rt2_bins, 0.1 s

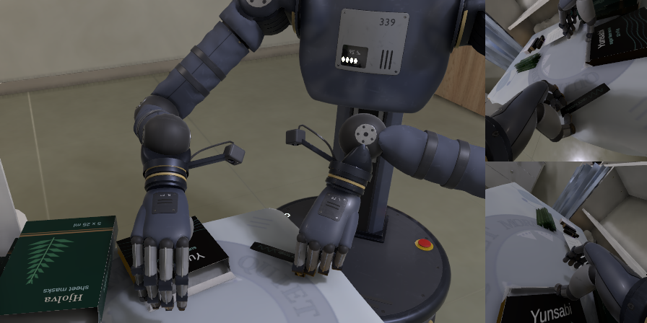R 625 -164 630, 29 13 -95, 86 40 31, 49, tips 15 15 124, 21 79 126, 4 79 125, -12 80 122, -27 82 110. L 471 -17 585, -1 -10 -99, -99 13 0, 10, tips 18 -28 107, 18 -62 108, 6 -44 75, -10 -40 66, -21 -39 60. Camera 1042 89 1104, -81 -31 -50, -35 94 0

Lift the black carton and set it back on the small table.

0 119 122 128 128 128 128 123 128 128 128 128 128 128 128 128 128 128 128 128 128 128 128 128 128 128 128 128 128 245 128 127 128 128 129 128 128 128 128 128 128 128 128 128 128
